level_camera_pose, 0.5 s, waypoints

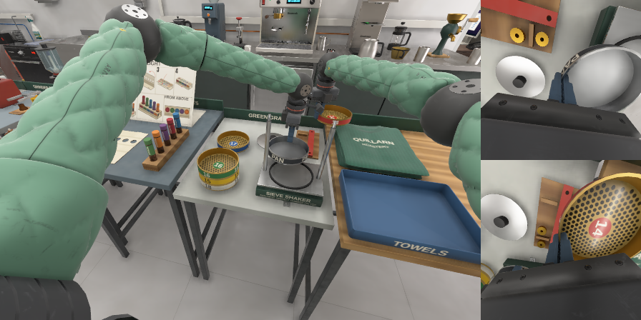R 335 412 838, 0 100 0, 98 0 19, 2. L 198 450 713, 0 100 1, -29 0 -96, 2. Camera 553, 0 62 79, 100 0 0
R584603460500600500598500519002 L550612428500600501471500404002

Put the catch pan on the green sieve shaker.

R584603459500600500598500519000 L550615409500600500476500403000
